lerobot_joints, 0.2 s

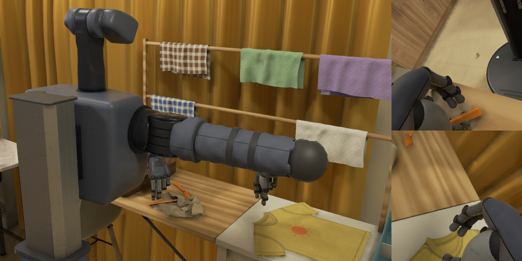R joints 80 90 -99 116 89 -37 -12, 440 -370 112, 0 0 -100, 83 55 0, 34, tips 15 22 124, 23 71 125, 6 72 125, -10 40 66, -21 39 60. L joints 73 28 -96 96 111 -67 -79, 388 22 50, 0 0 -100, 74 68 -1, 26, tips 15 -26 125, 23 -67 125, 6 -67 125, -10 -40 66, -21 -39 60. Torso joints 702. Base. Camera -715 -689 680, 86 43 -28, 46 -89 4
{"right_j1.pos": 80.5, "right_j2.pos": 90.4, "right_j3.pos": -98.6, "right_j4.pos": 115.6, "right_j5.pos": 89.5, "right_j6.pos": -37.0, "right_j7.pos": -11.7, "right_grip.pos": 35, "right_thumb_x.pos": 15.1, "right_thumb_y.pos": 22.4, "right_thumb_z.pos": 124.3, "right_index_x.pos": 23.5, "right_index_y.pos": 71.2, "right_index_z.pos": 125.4, "right_middle_x.pos": 6.1, "right_middle_y.pos": 71.5, "right_middle_z.pos": 125.0, "right_ring_x.pos": -9.9, "right_ring_y.pos": 40.0, "right_ring_z.pos": 65.7, "right_little_x.pos": -20.8, "right_little_y.pos": 38.9, "right_little_z.pos": 59.6, "left_j1.pos": 73.1, "left_j2.pos": 27.7, "left_j3.pos": -95.9, "left_j4.pos": 95.9, "left_j5.pos": 110.8, "left_j6.pos": -66.7, "left_j7.pos": -78.6, "left_grip.pos": 27, "left_thumb_x.pos": 15.3, "left_thumb_y.pos": -26.3, "left_thumb_z.pos": 124.6, "left_index_x.pos": 23.3, "left_index_y.pos": -67.3, "left_index_z.pos": 125.2, "left_middle_x.pos": 6.4, "left_middle_y.pos": -67.5, "left_middle_z.pos": 125.1, "left_ring_x.pos": -10.1, "left_ring_y.pos": -40.2, "left_ring_z.pos": 66.1, "left_little_x.pos": -21.4, "left_little_y.pos": -39.3, "left_little_z.pos": 59.6, "t1.pos": 702.3, "forward.pos": 0.0, "left.pos": 0.0, "turn_left.pos": 0.0}

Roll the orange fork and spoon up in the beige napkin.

{"right_j1.pos": 80.5, "right_j2.pos": 90.4, "right_j3.pos": -98.6, "right_j4.pos": 115.6, "right_j5.pos": 89.5, "right_j6.pos": -37.0, "right_j7.pos": -11.7, "right_grip.pos": 35, "right_thumb_x.pos": 15.1, "right_thumb_y.pos": 22.3, "right_thumb_z.pos": 124.3, "right_index_x.pos": 23.5, "right_index_y.pos": 71.3, "right_index_z.pos": 125.7, "right_middle_x.pos": 6.1, "right_middle_y.pos": 71.4, "right_middle_z.pos": 125.1, "right_ring_x.pos": -10.0, "right_ring_y.pos": 40.0, "right_ring_z.pos": 65.3, "right_little_x.pos": -21.3, "right_little_y.pos": 38.9, "right_little_z.pos": 59.9, "left_j1.pos": 72.9, "left_j2.pos": 26.9, "left_j3.pos": -95.9, "left_j4.pos": 95.0, "left_j5.pos": 111.1, "left_j6.pos": -68.1, "left_j7.pos": -80.8, "left_grip.pos": 27, "left_thumb_x.pos": 15.4, "left_thumb_y.pos": -26.0, "left_thumb_z.pos": 124.7, "left_index_x.pos": 23.3, "left_index_y.pos": -67.5, "left_index_z.pos": 125.3, "left_middle_x.pos": 6.4, "left_middle_y.pos": -67.6, "left_middle_z.pos": 125.1, "left_ring_x.pos": -10.1, "left_ring_y.pos": -40.5, "left_ring_z.pos": 66.2, "left_little_x.pos": -21.1, "left_little_y.pos": -39.3, "left_little_z.pos": 59.7, "t1.pos": 702.3, "forward.pos": 0.0, "left.pos": 0.0, "turn_left.pos": 0.0}
